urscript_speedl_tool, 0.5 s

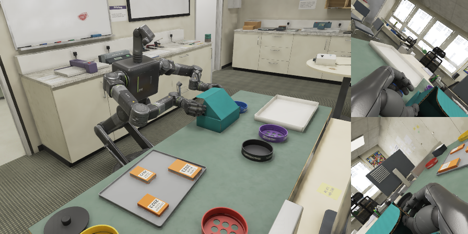R 139 527 1212, 96 12 -24, -23 -11 -97, 1, tips 15 39 123, 21 55 125, 4 54 124, -13 56 121, -28 56 109. L 261 530 1428, 27 20 -94, -96 9 -25, 26, tips 15 -26 124, 21 -68 125, 4 -68 125, -13 -68 121, -27 -70 109. Base. Camera 654, -1 43 90, 100 3 0

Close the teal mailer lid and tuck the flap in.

speedl(in_tool([0.000, 0.000, 0.000, 0.00, 0.00, 0.00]), a=5) # right
rq_move(255) # right
set_thumb([0.000, 0.000, 0.000]) # right
set_index([0.000, 0.000, 0.000]) # right
set_middle([0.000, 0.000, 0.000]) # right
set_ring([0.000, 0.000, 0.000]) # right
set_little([0.000, 0.000, 0.000]) # right
speedl(in_tool([0.106, -0.046, -0.018, -0.41, -0.61, -0.10]), a=5) # left
rq_move(162) # left
set_thumb([0.000, 0.008, 0.000]) # left
set_index([0.000, -0.009, 0.001]) # left
set_middle([0.000, -0.009, 0.000]) # left
set_ring([0.000, -0.008, 0.000]) # left
set_little([0.000, -0.010, 0.000]) # left
set_base([0.000, 0.000, 0.000])
